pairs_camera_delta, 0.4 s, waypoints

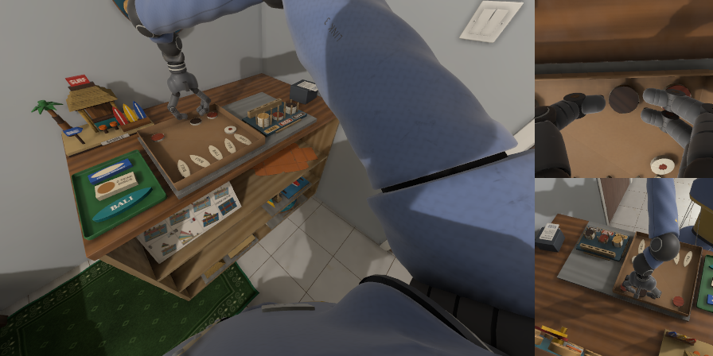R -328 -277 791, -1 66 75, 81 -44 39, 48, tips 0 -36 159, 15 34 160, -15 35 161. Base. Camera 455, 0 -67 -74

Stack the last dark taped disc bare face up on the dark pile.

position x=+1 y=+14 z=+15 rotation rx=+0.0 ry=+0.0 rz=-0.1 grip=+1 thumb thumb_x=+0 thumb_y=+0 thumb_z=+0 index index_x=+0 index_y=+0 index_z=+0 middle middle_x=+0 middle_y=+0 middle_z=+0 | base forward=+0 left=+0 turn_left=+0.0
